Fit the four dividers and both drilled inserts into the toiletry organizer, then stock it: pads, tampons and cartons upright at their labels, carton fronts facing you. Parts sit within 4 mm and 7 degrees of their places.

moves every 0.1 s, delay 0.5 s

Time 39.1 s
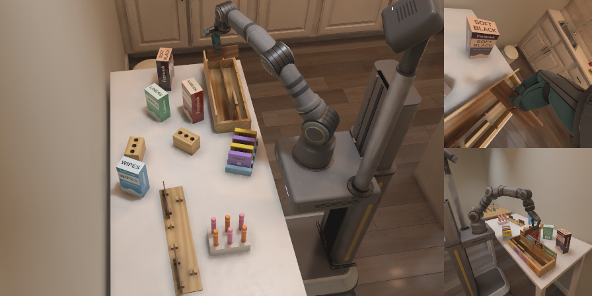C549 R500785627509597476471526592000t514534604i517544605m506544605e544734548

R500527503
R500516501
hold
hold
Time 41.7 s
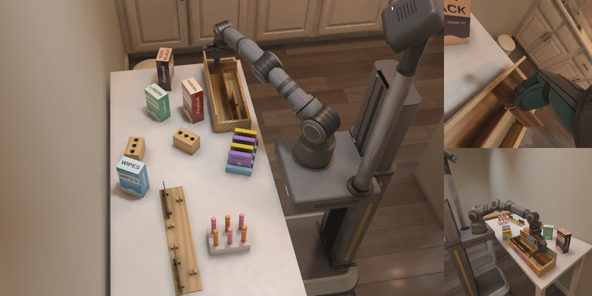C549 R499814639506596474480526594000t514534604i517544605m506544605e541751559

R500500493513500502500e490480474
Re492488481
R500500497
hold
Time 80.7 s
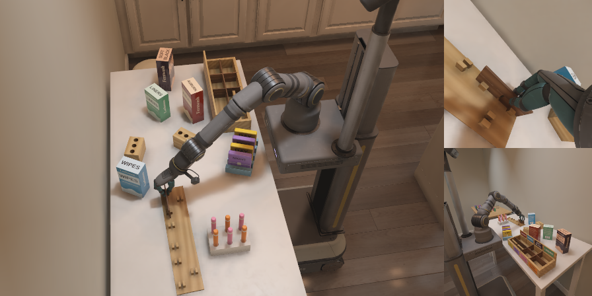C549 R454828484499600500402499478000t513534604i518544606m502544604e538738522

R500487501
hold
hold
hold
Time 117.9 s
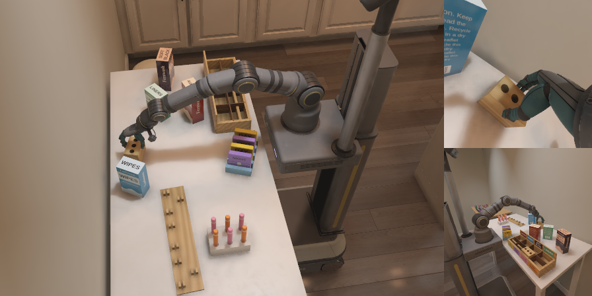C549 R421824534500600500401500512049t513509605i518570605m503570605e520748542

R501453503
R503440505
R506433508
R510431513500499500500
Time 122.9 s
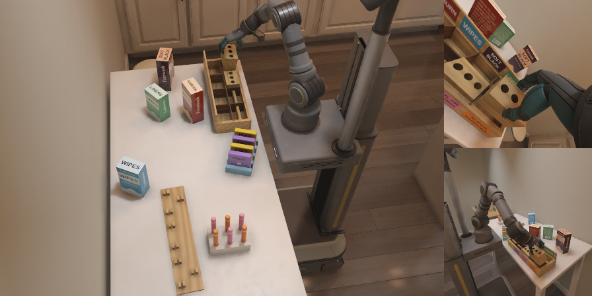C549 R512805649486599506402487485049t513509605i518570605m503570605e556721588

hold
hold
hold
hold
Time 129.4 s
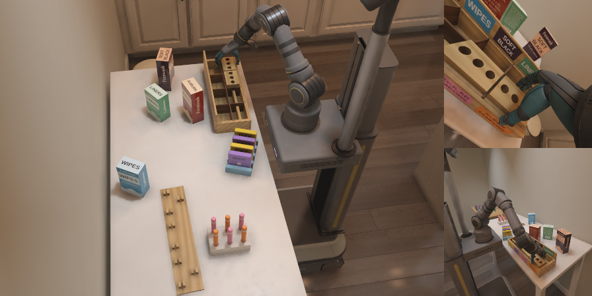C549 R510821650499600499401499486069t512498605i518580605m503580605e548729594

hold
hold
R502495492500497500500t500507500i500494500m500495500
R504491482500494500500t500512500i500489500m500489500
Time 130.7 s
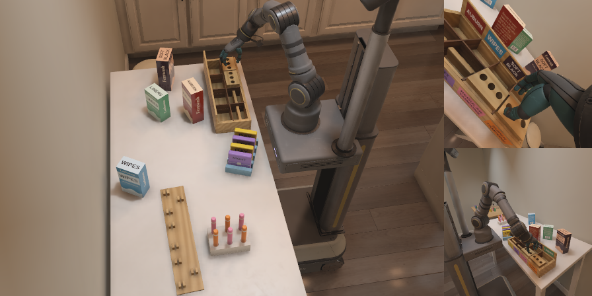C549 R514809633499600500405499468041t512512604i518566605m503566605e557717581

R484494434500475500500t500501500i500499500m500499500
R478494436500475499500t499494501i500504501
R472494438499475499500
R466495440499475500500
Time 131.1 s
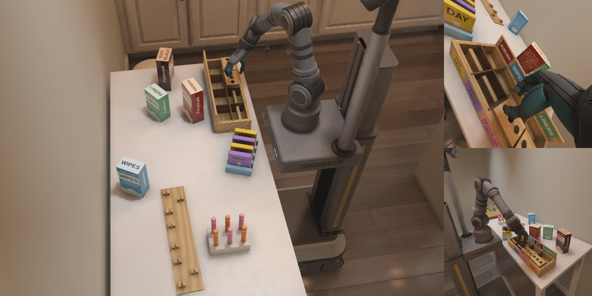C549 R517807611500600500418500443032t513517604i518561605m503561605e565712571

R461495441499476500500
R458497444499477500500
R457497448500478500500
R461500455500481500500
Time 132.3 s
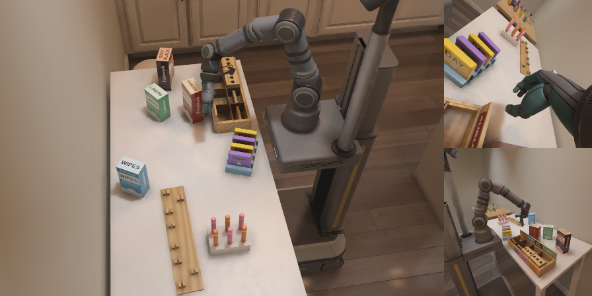C549 R489804558501600500477500403028t512519604i518560605m503560605e553714564

hold
hold
R500500502
hold
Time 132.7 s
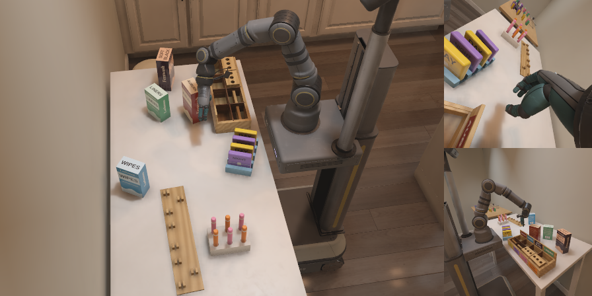C549 R488805556500600499480500402028t512519604i518560605m503560605e552715565

hold
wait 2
B498503500
B493512500
R500499500 B485524499
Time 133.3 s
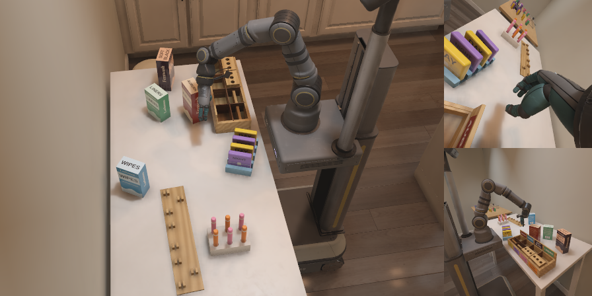C549 R488805556500600499480500402028t512519604i518560605m503560605e552715565

B478537499
B472546499
B468553499
B465556499
B466556499
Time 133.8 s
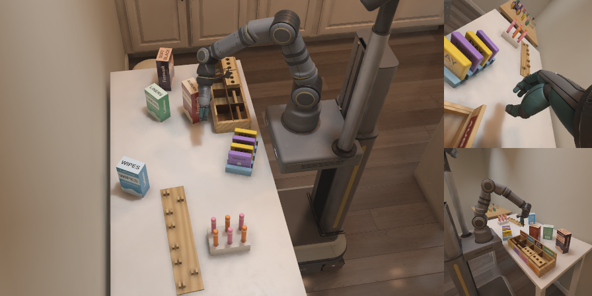C549 R489805555500600499480499402028t512519604i518560605m503560605e555715561

B469551499
B474543499
B480532499
B488520499
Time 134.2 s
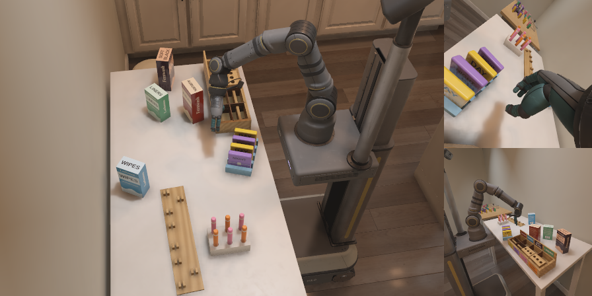C549 R504805538500600499479499402028t512519604i518560605m503560605e570715543

hold
hold
hold
hold
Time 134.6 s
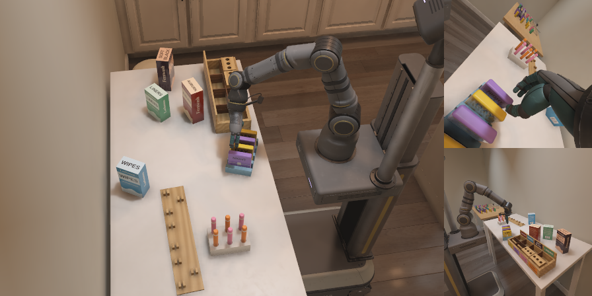C549 R519805520500600500479500402028t512519604i518560605m503560605e584715527

hold
R499509499
R498517499500499500500
R499524499
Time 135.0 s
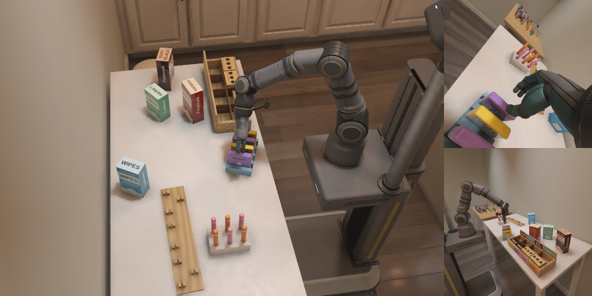C549 R520805518500600499479500402028t512519604i518560605m503560605e585715525

R499523500
R500520500
R500516500
R500512500
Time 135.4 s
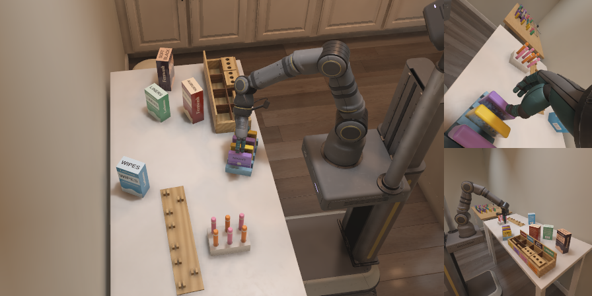C549 R520806517500600500479500402028t512519604i518560605m503560605e584715525

R499508500
hold
R500502500
hold
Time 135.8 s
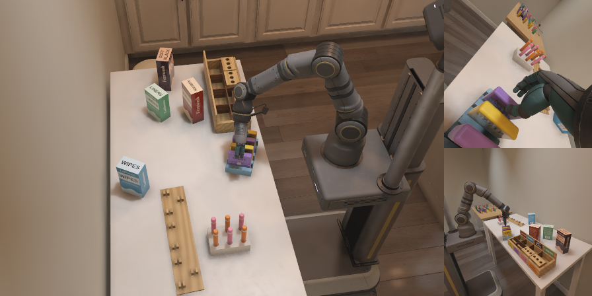C549 R520814517500600499480500402028t512519604i518560605m503560605e580717526

hold
hold
Rt500502500i500498500m500498500
Rt500504500i500496500m500496500
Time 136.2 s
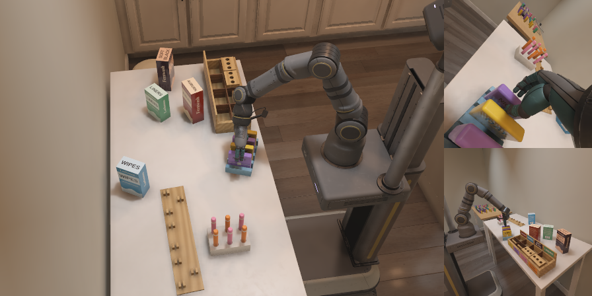C549 R520816517500600500480500402028t512519604i518560605m503560605e579718527

Rm500496500
Rt500504500i500496500m500496500
Rt500503500i500496500m500496500
Rt500503500i500496500m500496500
Rt500498500i500496500m500496500
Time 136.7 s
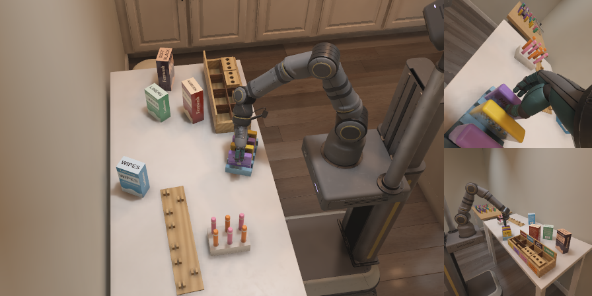C549 R520816517500600500480500402027t512520604i518559605m503559605e579718527

Rt500502500i500499500m501500500
Rt501507498i500498499m500500499
Rt501513497i500496498m500499499
Rt501511497
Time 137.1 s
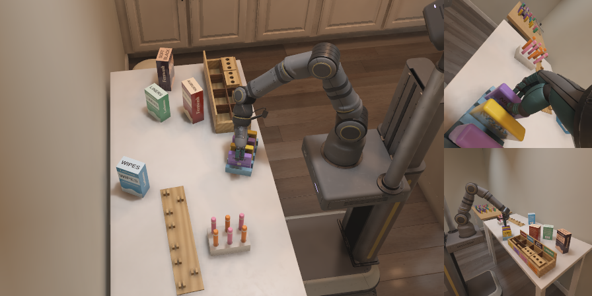C549 R520816517500600500480500402018t513523604i518554605m503554605e579718527

Ri500494498m500496499
hold
hold
R499487501
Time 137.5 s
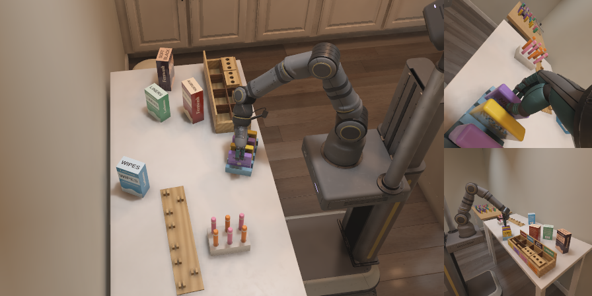C549 R520816517500600500480500402017t513524604i518553605m503554605e579718527

R499475501
R499462501
R500455500
R500447502
R500442504500501500500
R500443509500504500500
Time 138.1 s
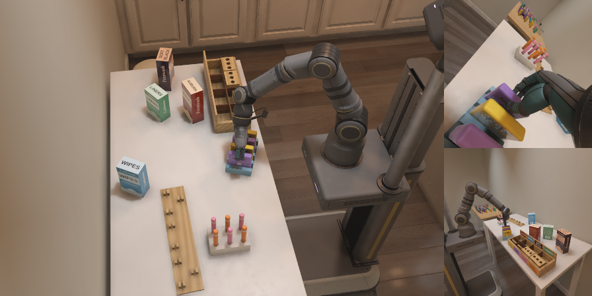C549 R520815517500600500480500402016t513525604i518553605m503553605e580717526

R500449514500506500500
R500459523500510500500
R500469532500513500500
R500481542500517500500
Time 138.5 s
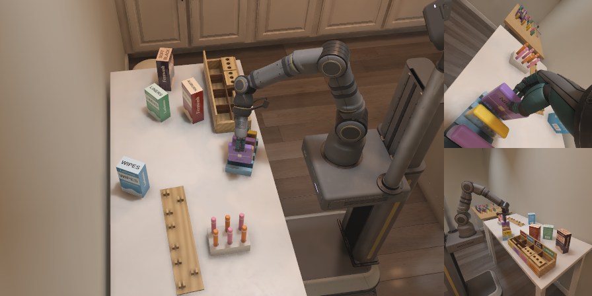C549 R520800517500600500480500402016t513525604i518553605m503553605e588714524

R500488551500520500500
R500495556500522500500
R500498559500523500500
R500499559500524500500
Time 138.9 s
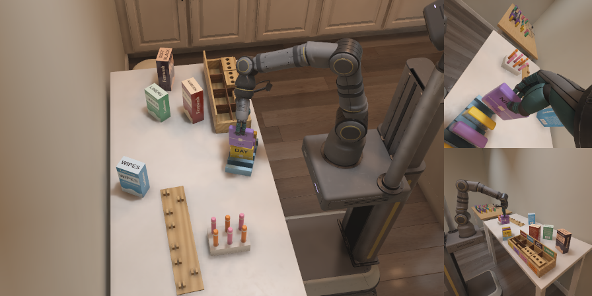C549 R520784522500600500473500404016t513525604i518553605m503553605e595712524

R500500559500524500500
R500500559500524500500
R500500559500524500500
R501500559501524500500
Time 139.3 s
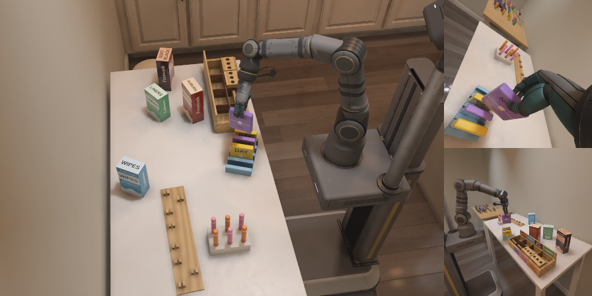C549 R520780539499600500452500412016t513525604i518553605m503553605e595712526

R501500558501524500500
R501500558501524500500
R500500558501523500500
R500501558500523500500
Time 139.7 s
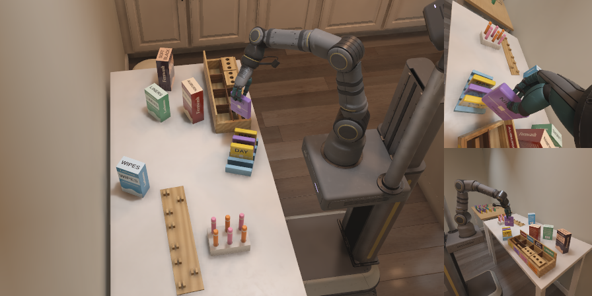C549 R520780558499600499430499428016t513525604i518553605m503553605e593713530

R500503557500523500500
R500508552500521500500
R501513545501518500500
R500524533501514500500
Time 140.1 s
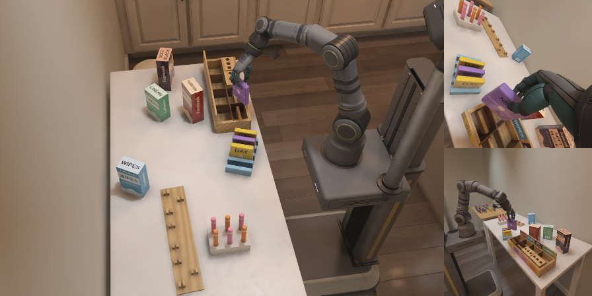C549 R521780577500600500414500450016t513525604i518553605m503553605e589715535

R500532523501510500500
R500538513
R500539507
R500533502
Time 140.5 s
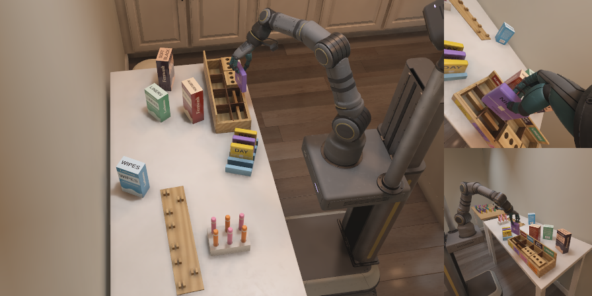C549 R521781595500600500404500473016t513525604i518553605m503553605e585719541

R499526500
R500515500
hold
hold
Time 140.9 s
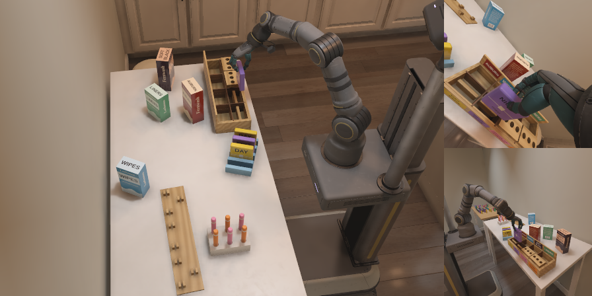C549 R521791603500600500401500483016t513525604i518553605m503553605e582722545

hold
R499500499500501500500
hold
R499501499500500501500
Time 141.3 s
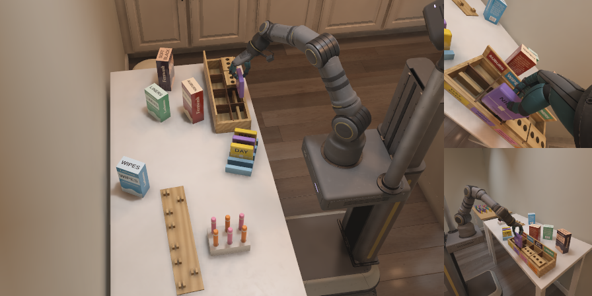C549 R521799603500600500401500484016t513525604i518553605m503553605e581724546

R500502499501500503500
R501504499502500504500
R500505499501500503500m501495498
R500506499
R500507500
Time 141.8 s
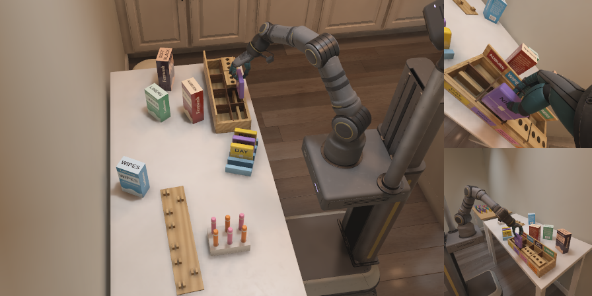C549 R521800603500600500401500484016t513525604i518553605m503553605e581723546

R500507500
R500507500
R500507500
R499508500
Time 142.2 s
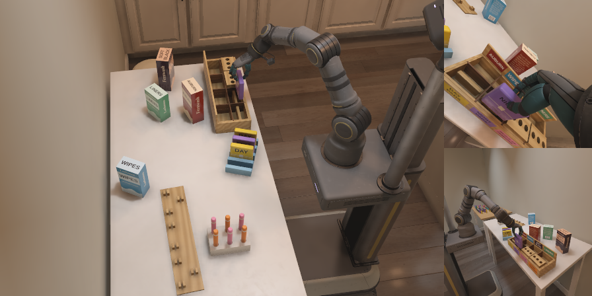C549 R521801603496600502401497484016t513525604i518553605m504553605e582723546

R499508500
R499508499
R500507499
R500507499
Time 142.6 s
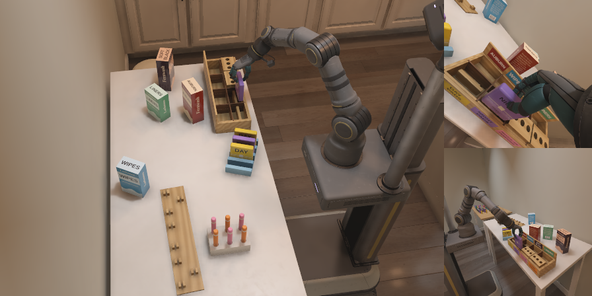C549 R521803603496600502401497484016t513525604i518553605m504553605e581724547

R500507500
R499507500
R499507500
R500507500
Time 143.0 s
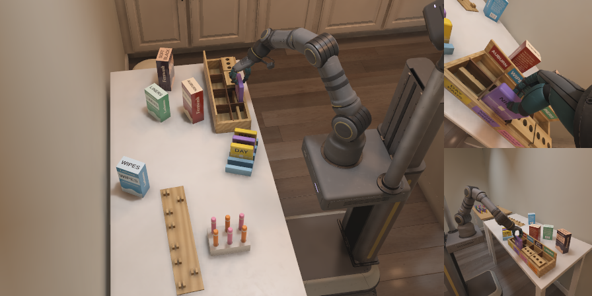C549 R521806603496600502401497484016t513525604i518553605m504553605e581725548

R500507500
R500507500
R499507500
R500507500
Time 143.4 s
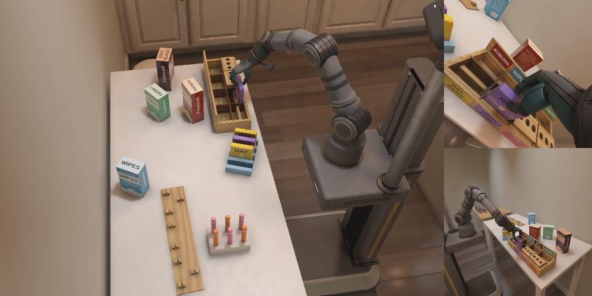C549 R521808603496600502401497484016t513525604i518553605m504553605e580725549

R500507500
R500507499
R500507499
R499507499
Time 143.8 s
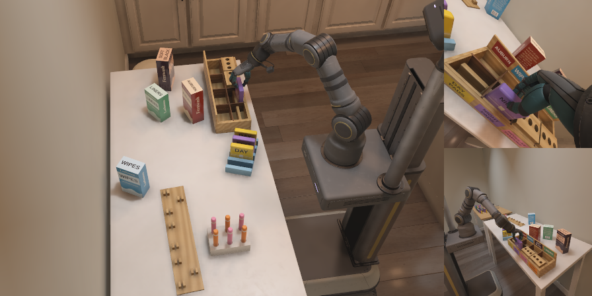C549 R521811603496600502401497484016t513525604i518553605m504553605e580726549

R499507500
R499506500
hold
hold
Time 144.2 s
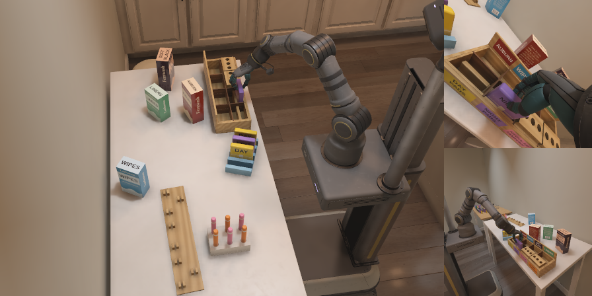C549 R521813603496600502401497484016t513525604i518553605m504553605e579727550

hold
hold
Rt501508498i499495499m500496498
Rt500503499i500498499m500498499
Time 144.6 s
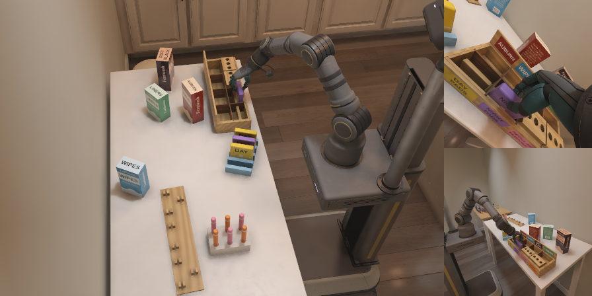C549 R521816603496600502401497484016t513525604i518553605m504553605e579728551

Rt500499500i500501500m500501500
Rt500499500
Rt500499500i500502500m500502500
Rt500499500i500502500m500502500
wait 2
R500490500t500498500i500502500m500502500
R500480500t500496500i500504500m500504500
R499474498500499500500
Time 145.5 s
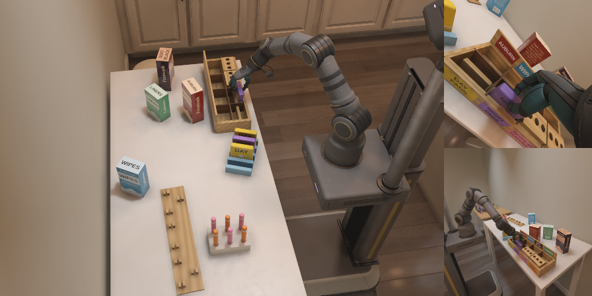C549 R521816603496600502401497484019t513523604i518555605m504555605e579728551

R499476494500497500500
R499481483500492500500
R500485471500487500500
R500489459500482499500
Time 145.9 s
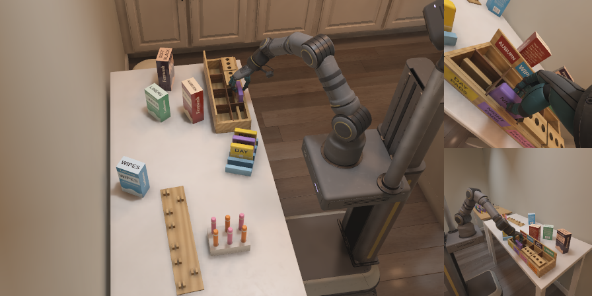C549 R521815603496600502401497484023t513522604i518557605m504557605e579727550

R500492452500479499500
R500494449499477499500
R500495447499476499500
R500496448499476499500
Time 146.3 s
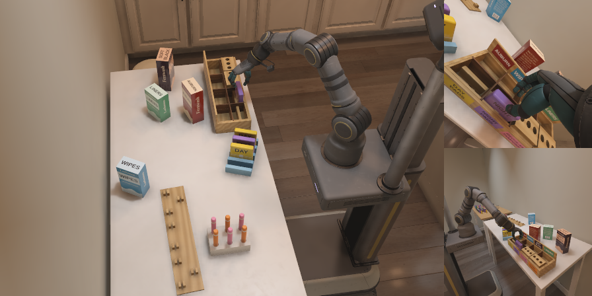C549 R521807600496600502402497479028t513519604i518560605m504560605e581723547

R500497447500476499500
R500498448500476499500
R500497447500476499500
R500497448500476499500
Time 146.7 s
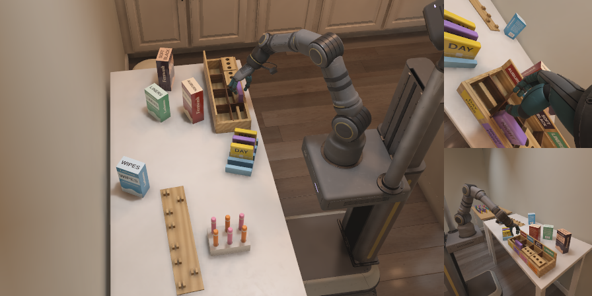C549 R521804585497600501410497457029t513519604i518560605m504560605e584720542

R500498447499476499500
R500498448500476499500
R499498448500477499500
R499499448500476499500
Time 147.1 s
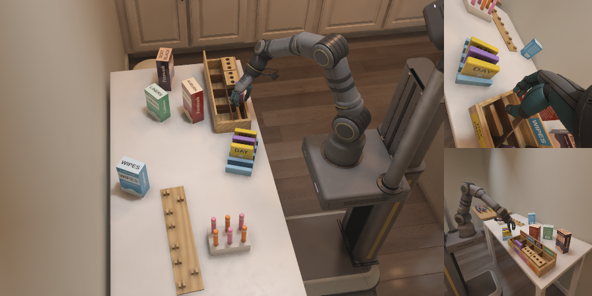C549 R521803568497600500424498435029t513519604i518560605m504560605e586717537

R500500449500477499500
R500502452500478499500
R500503457500481499500
R500506467500485499500
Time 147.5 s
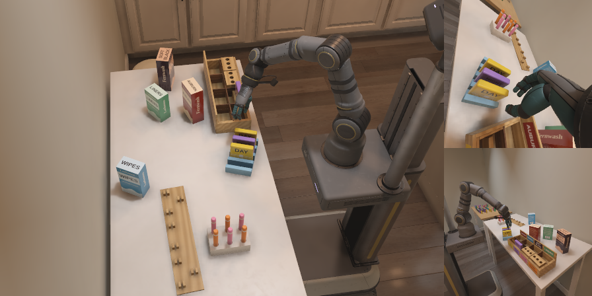C549 R522803551498600500445499417029t513519604i518560605m504560605e587715533

R500508478500490499500
R500507488
hold
R500501499499499500500
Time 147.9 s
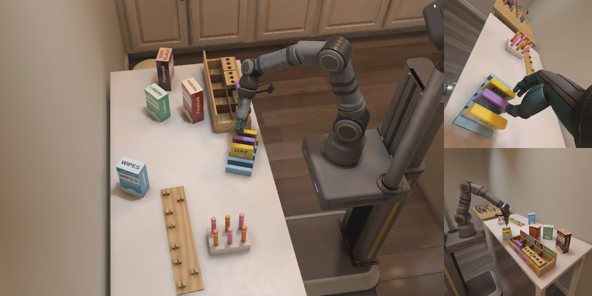C549 R522803534499600500468500405029t513519604i518560605m504560605e586715529

hold
hold
hold
R499509500
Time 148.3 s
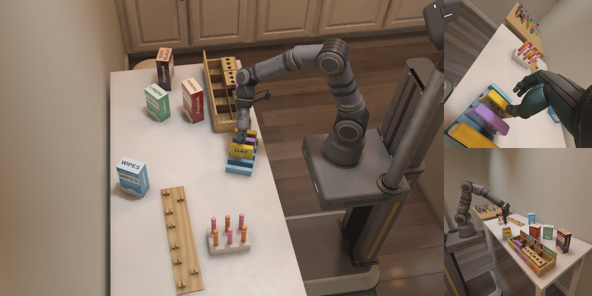C549 R522805527500600500479500402029t513519604i518560605m504560605e585715529

R499517500e490504499
R499523500
R499523501
R499520501
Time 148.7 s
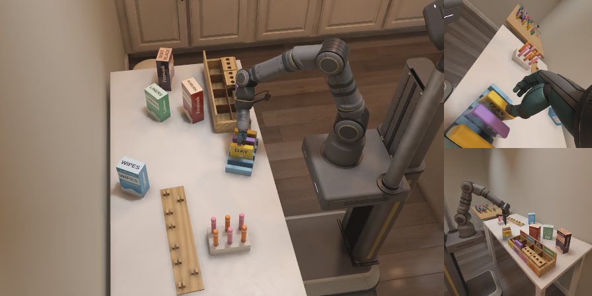C549 R522805527500600499480499402029t513519604i518560605m504560605e585716529

R500517501
R500512500
R500508500
R500504500
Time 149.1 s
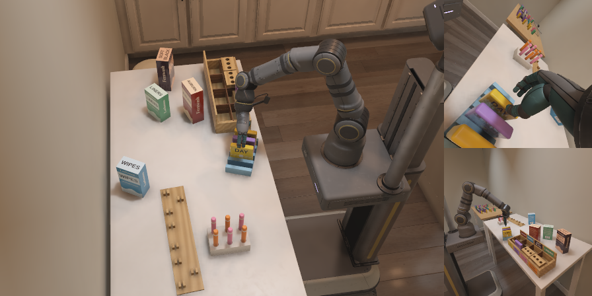C549 R522810526500600499480499402029t513519604i518560605m504560605e581717529

hold
hold
hold
Rt500504500i500497500m499496500
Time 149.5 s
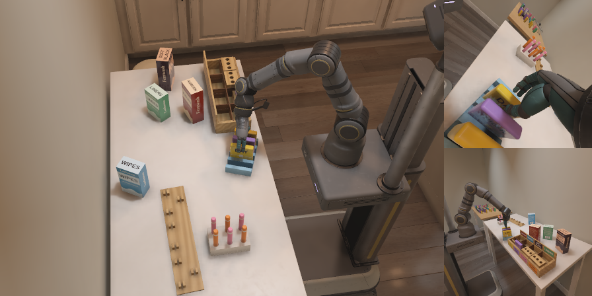C549 R522816527500600499479499402029t513519604i518560605m504560605e579719530

hold
Ri500497500m500496500
Rt500503500i500497500m500495500
Rt500503500i500497500
Ri500497500m500496500
